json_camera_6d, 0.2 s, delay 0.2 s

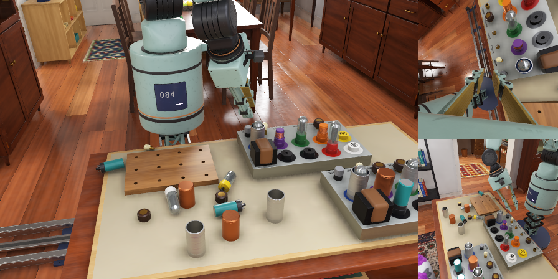R 116 -100 1082, 30 51 81, -20 86 -47, 28. Base. Camera 617, -3 -86 -52
{"arm": {"position": [0.116, -0.100, 1.082], "rotation": [0.931, 0.019, -0.363, -0.200, 0.861, -0.468], "gripper": 0.028}, "base": [0.000, 0.000, 0.000]}

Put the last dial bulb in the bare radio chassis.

{"arm": {"position": [0.042, -0.087, 1.086], "rotation": [0.864, -0.116, -0.489, -0.138, 0.882, -0.451], "gripper": 0.028}, "base": [0.000, 0.000, 0.000]}
